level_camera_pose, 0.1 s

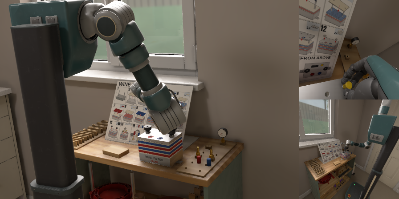R 36 571 1536, 0 100 0, 96 0 28, 4, tips 11 38 123, 26 55 124, 4 58 124, -10 41 58, -21 40 52. Base. Camera 701, -2 27 96, 100 7 0
R509643634500600500596500528004t500500500i500500500m500500500r500500500l500500500 B500500500

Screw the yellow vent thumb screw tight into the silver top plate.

R510643634500600500599500510000t509525489i495491496m502487494r500500499l500501499
